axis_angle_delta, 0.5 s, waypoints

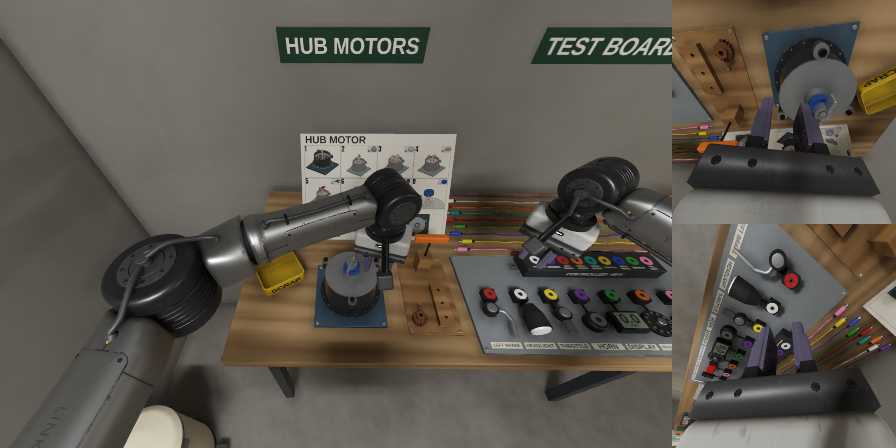R 567 -399 185, 0 0 -100, 71 70 0, 22. L 559 -85 164, 0 0 -100, 29 96 0, 28. Base. Head 0 46. Camera 241 0 608, 70 0 -72, 0 -100 0

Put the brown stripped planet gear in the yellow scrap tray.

right position: 0.0 0.0 0.0
left position: -4.3 -10.2 -7.8; rotation: 0.01 -0.03 1.00 15.3
base: 0.0 0.0 0.0
